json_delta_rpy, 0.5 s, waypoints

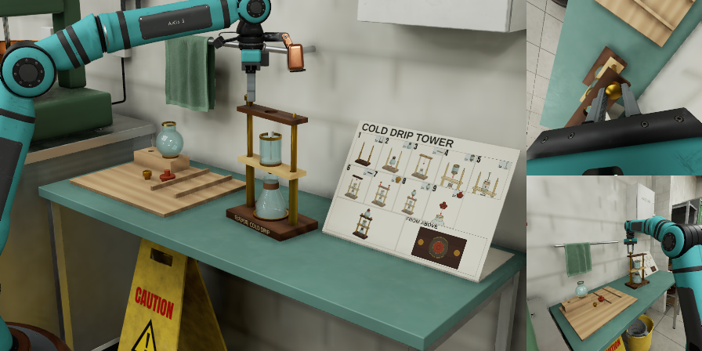R 752 -240 1105, 0 0 -100, 58 81 0, 26. Camera -262 -1679 1466, 56 77 -31, 81 -59 0

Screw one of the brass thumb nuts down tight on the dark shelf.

{"arm": {"position": {"x": -4.4, "y": -0.5, "z": -1.5}, "rotation": {"roll": -0.1, "pitch": 0.0, "yaw": -70.8}, "grip": 0.00}}
